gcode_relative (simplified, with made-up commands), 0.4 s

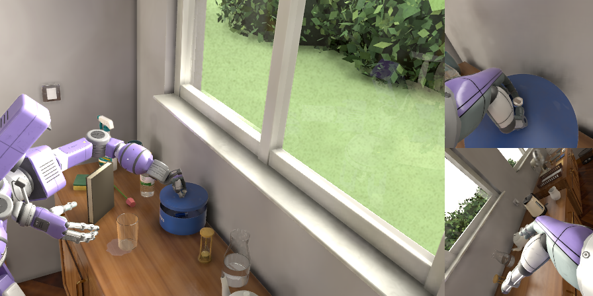R 452 -22 431, 30 91 -28, 91 -37 -21, 96, tips 15 -12 123, 21 106 124, 4 106 125, -13 107 122. L 458 636 142, 43 14 -89, 31 -95 0, 7, tips 17 -29 106, 18 -58 108, 6 -45 63, -10 -43 56. Camera 1173 -883 1222, -31 84 -45, 92 38 8

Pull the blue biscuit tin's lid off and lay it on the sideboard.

T2 G91 G1 X11.1 Y-46.2 Z0.0 A0.0 B0.0 C-3.4 S0.0
